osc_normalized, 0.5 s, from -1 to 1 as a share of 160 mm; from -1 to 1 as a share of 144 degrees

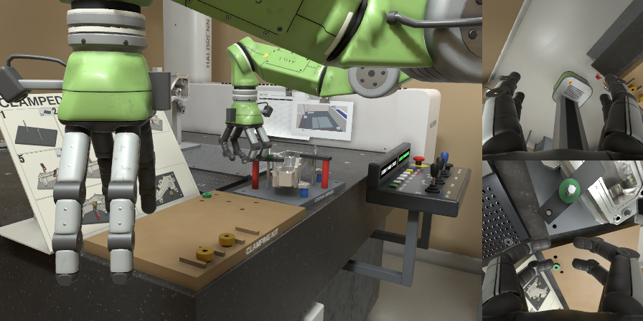R 580 -249 947, -1 0 -100, -92 39 1, 30, tips 18 -23 131, 18 23 131, -18 22 130, -18 -22 130. L 414 396 1025, 0 0 -100, 49 -87 0, 126, tips 18 74 147, 18 -74 147, -18 -74 147, -18 74 147. Base. Camera 174 664 1157, 40 -89 -20, -91 -42 2

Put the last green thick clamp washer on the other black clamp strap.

[0.320, 0.537, -0.229, 0.000, 0.000, 0.043, 0.54, 0.000, 0.000, 0.000, 0.000, 0.000, 0.000, 0.000, 0.000, 0.000, 0.000, 0.000, 0.000, 0.002, 0.003, -0.002, 0.000, 0.000, 0.000, -1.00, 0.000, 0.000, 0.000, 0.000, 0.000, 0.000, 0.000, 0.000, 0.000, 0.000, 0.000, 0.000, 0.000, 0.000, 0.000]
